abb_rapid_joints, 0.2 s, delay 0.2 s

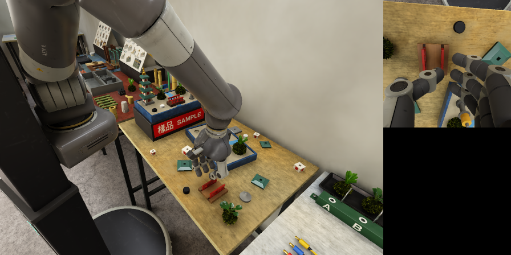R joints 110 44 53 122 -60 49 -109, 254 -387 80, 4 8 -100, 35 93 9, 9, tips 0 -17 175, 30 17 177, 0 16 177, -30 16 177. Torso joints 782. Base. Camera -175 -585 581, 70 44 -56, 54 -84 0
MoveAbsJ [110.3,43.7,52.6,121.9,-59.6,49.0,-108.8], vmax, fine, tool0;
g_MoveTo 9.5;
Set_thumb [0.0,-17.1,174.8];
Set_index [30.3,17.0,177.3];
Set_middle [0.0,15.6,177.4];
Set_ring [-30.3,16.2,177.3];
Set_torso [781.8];
Set_base [0.0,0.0,0.0];

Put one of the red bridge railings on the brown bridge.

MoveAbsJ [106.6,44.3,47.3,121.1,-59.0,45.8,-108.3], vmax, fine, tool0;
g_MoveTo 13.8;
Set_thumb [0.0,-19.8,175.9];
Set_index [30.3,17.5,178.4];
Set_middle [0.0,17.2,178.4];
Set_ring [-30.3,17.6,178.2];
Set_torso [783.1];
